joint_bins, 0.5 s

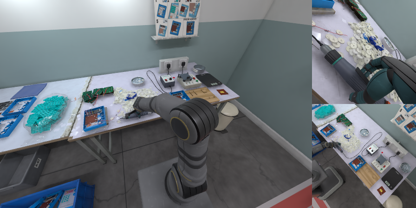R joints 2 9 21 119 -39 20 49, 489 114 22, 0 0 -100, 100 1 0, 47, tips 13 9 105, 20 69 105, 6 70 105. Torso joints 339. Base. Head -17 45. Camera 17 135 574, 68 -21 -71, -29 -96 0

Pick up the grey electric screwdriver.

140 112 139 118 170 147 85 152 128 128 128 128 128 128 128 128 128 128 128 128 128 128 128
